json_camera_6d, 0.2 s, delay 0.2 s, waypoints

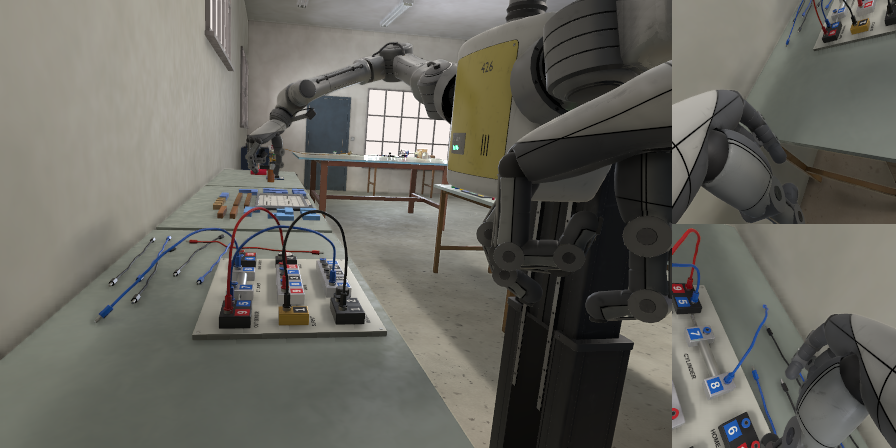R -197 -146 1227, -3 98 20, -70 12 -70, 37, tips 12 11 130, 17 83 125, 7 47 80, -11 44 71. L 139 51 271, -5 98 19, 81 15 -57, 12, tips 16 -31 122, 18 -71 123, 6 -47 80, -11 -44 71. Base. Camera 400, 5 -98 -20
{"right": {"position": [-0.197, -0.146, 1.227], "rotation": [0.712, 0.161, -0.684, -0.702, 0.116, -0.703], "gripper": 0.037, "thumb": [0.012, 0.011, 0.130], "index": [0.017, 0.083, 0.125], "middle": [0.007, 0.047, 0.080], "ring": [-0.011, 0.044, 0.071]}, "left": {"position": [0.139, 0.051, 0.271], "rotation": [0.589, -0.128, 0.798, 0.806, 0.155, -0.571], "gripper": 0.012, "thumb": [0.016, -0.031, 0.122], "index": [0.018, -0.071, 0.123], "middle": [0.006, -0.047, 0.080], "ring": [-0.011, -0.044, 0.071]}, "base": [0.000, 0.000, 0.000]}

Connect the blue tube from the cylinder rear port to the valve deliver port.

{"right": {"position": [-0.297, -0.092, 1.170], "rotation": [0.558, 0.150, -0.816, -0.829, 0.071, -0.554], "gripper": 0.018, "thumb": [0.016, 0.026, 0.122], "index": [0.018, 0.073, 0.124], "middle": [0.006, 0.046, 0.081], "ring": [-0.011, 0.043, 0.073]}, "left": {"position": [0.140, 0.051, 0.271], "rotation": [0.589, -0.127, 0.798, 0.806, 0.156, -0.571], "gripper": 0.012, "thumb": [0.016, -0.030, 0.122], "index": [0.018, -0.071, 0.123], "middle": [0.007, -0.046, 0.079], "ring": [-0.011, -0.043, 0.071]}, "base": [0.000, 0.000, 0.001]}
